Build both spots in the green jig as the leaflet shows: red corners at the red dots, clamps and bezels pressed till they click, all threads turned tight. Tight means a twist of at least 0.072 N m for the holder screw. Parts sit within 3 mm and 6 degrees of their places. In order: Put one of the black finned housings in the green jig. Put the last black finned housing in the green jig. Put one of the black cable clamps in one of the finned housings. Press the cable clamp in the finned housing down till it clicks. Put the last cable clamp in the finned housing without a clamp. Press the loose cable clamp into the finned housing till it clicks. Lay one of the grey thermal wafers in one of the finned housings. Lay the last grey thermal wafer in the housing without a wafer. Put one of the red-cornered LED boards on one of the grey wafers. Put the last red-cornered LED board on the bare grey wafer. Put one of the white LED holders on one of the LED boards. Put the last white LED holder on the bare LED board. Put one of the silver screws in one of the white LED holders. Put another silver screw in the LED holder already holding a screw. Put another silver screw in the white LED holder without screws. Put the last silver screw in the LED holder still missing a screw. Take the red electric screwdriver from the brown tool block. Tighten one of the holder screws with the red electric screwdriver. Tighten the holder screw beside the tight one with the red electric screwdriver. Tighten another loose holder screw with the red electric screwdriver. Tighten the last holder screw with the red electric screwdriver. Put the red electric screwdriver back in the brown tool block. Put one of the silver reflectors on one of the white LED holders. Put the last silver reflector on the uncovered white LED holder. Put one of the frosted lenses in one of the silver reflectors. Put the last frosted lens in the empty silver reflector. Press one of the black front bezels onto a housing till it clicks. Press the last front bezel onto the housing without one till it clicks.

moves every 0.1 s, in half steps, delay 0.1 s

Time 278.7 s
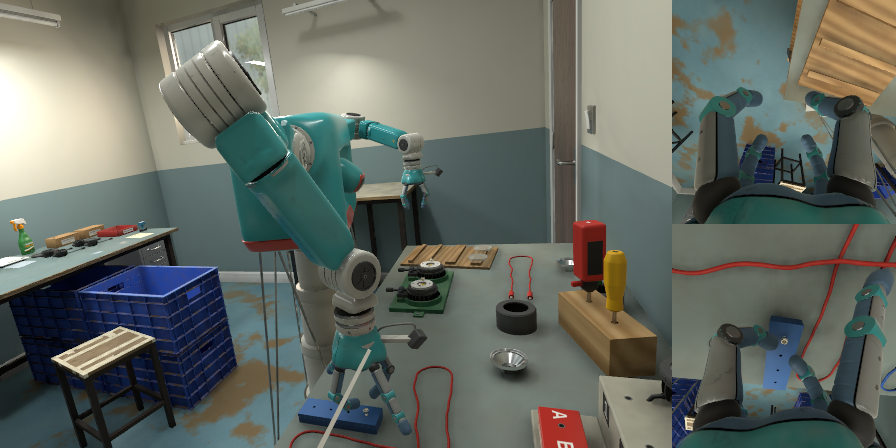C513 R500603391500600500416500446021t500483611i593500612m500517611r404500609e467485377 L564574613500600500556500417063t500539623i539500623m500462623r461500623e517500664

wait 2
R500510502
R498522502
R498526500
R498522500
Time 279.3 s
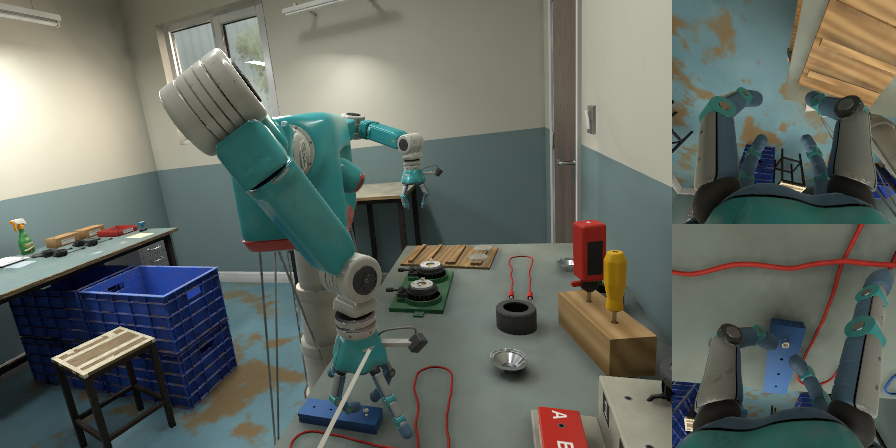C513 R500606391500600500416500446021t500483611i593500612m500517611r404500609e466490376 L564574613500600500556500417063t500539623i539500623m500462623r461500623e517500664

R498512500
hold
hold
Rt500504500m500496500
Rt500505500m500495500
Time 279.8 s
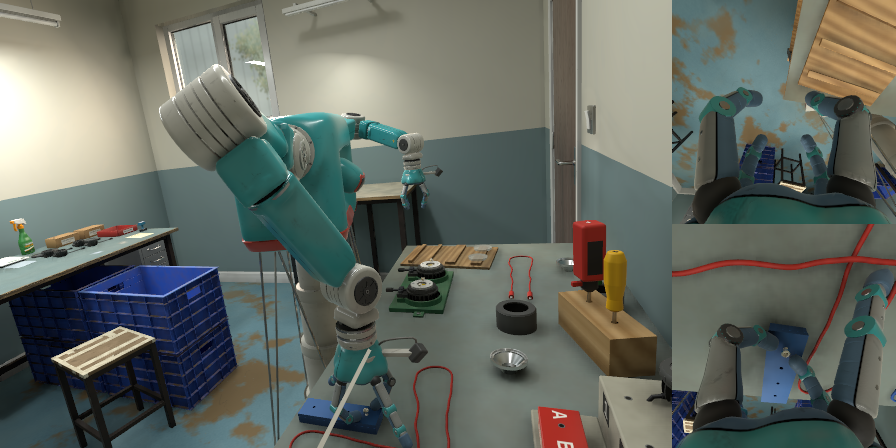C513 R499608391500600500416500446020t500483611i593500612m500517611r404500609e466492375 L564574613500600500556500417063t500539623i539500623m500462623r461500623e517500664

Rm500495500
Rt500504500m500495500
Rt500504500m500495500
Rt500504500m500495500
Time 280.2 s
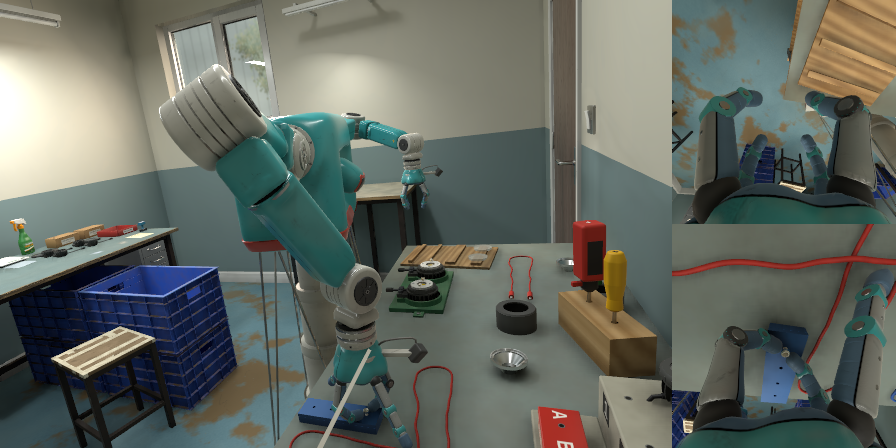C513 R499609391500600500416500446009t500489611i593500612m500511611r404500609e466492375 L564574613500600500556500417063t500539623i539500623m500462623r461500623e517500664

Rt500505500m500495500
Rt500500499i503500498m500498498
Ri502500498r501500501
Ri501500499r502500501
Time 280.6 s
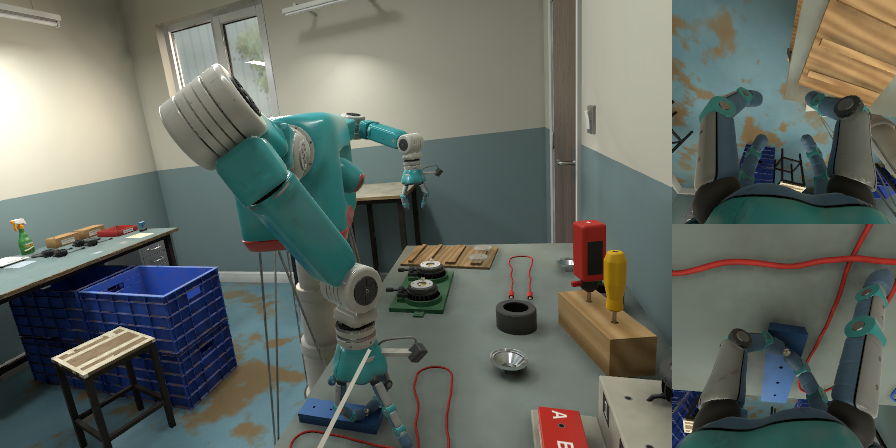C513 R499608391500600500416500446005t500491612i594500611m500509612r404500609e466492375 L564574613500600500556500417063t500539623i539500623m500462623r461500623e517500665

Rm500499499
Ri498500502r501500501
Rr502500502
R500496502
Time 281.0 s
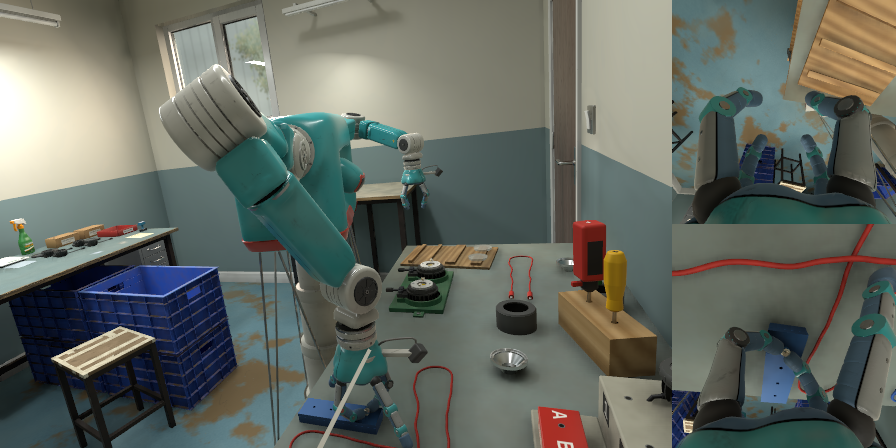C513 R499609391500600500416500446006t500490611i594500611m500509611r406500610e466492375 L564574613500600500556500417063t500539623i539500623m500462623r461500623e517500665

R502482502500498500500i500500499r502500502
R507466505500494500500i501500499
R521456526500482500500r499500499
R540454548500466500500
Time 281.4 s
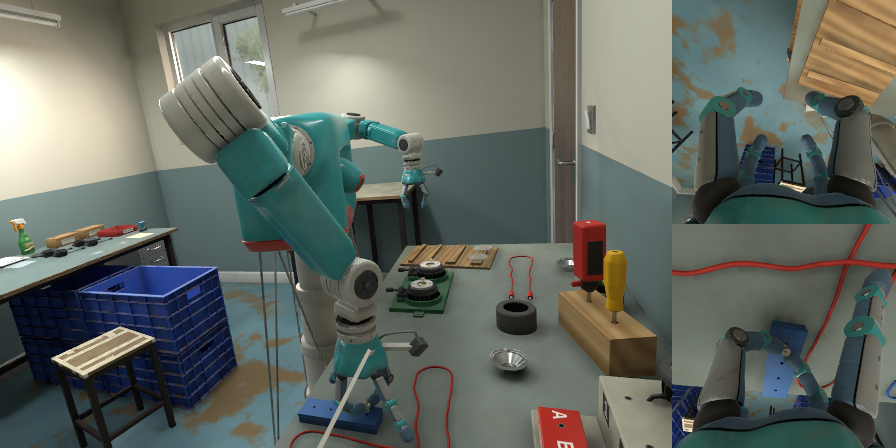C513 R501604392500600500418500443006t500490611i592500613m500509611r408500612e467487376 L564574613500600500556500417063t500539623i539500623m500462623r461500623e517500664

R558458570500450500500
R568464587500442502500
R572468598500440502500
R570472601500440500500e547604486
